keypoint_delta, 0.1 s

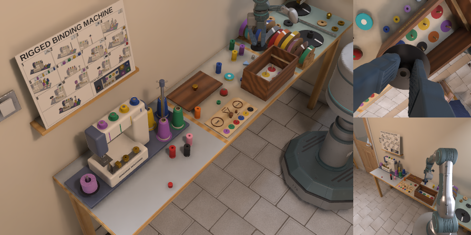R 393 1096 1472, 15 99 -8, 97 -16 -16, 19. Base. Camera 1341, 0 74 68, 100 0 0

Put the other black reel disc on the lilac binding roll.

R493499486508499498493501501 B500500500
